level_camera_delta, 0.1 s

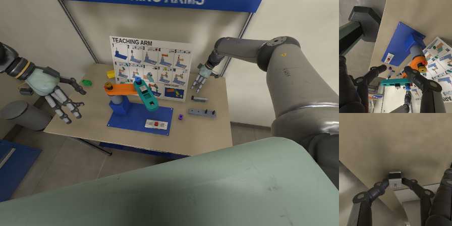R 205 634 645, -29 95 12, -35 1 -94, 26, tips 0 -23 145, 23 102 129, 0 21 147, -23 102 129. L -349 374 289, 40 91 9, -22 0 98, 39, tips 0 29 145, 23 -102 129, 0 -28 147, -23 -100 132. Base. Camera 1483, 0 86 50, 100 0 0

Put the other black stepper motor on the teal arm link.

R500500500500500500483t500511496i500496503m500482493r500494505 L500500500500500500499t500500500i500501501m500499499r500497497 B500500500
